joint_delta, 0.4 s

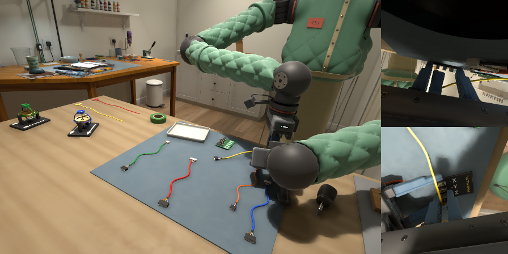R joints 66 23 -80 93 -113 92 -48, 775 18 28, 0 -2 -100, -90 -43 1, 11. L joints 63 18 -76 58 121 -107 69, 788 14 14, -79 -38 -47, 43 -90 0, 44. Torso joints 702. Camera 1342 119 338, -75 -50 -43, -58 81 6

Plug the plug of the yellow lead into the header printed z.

R500499500498501500499510 L499500498501494505497490
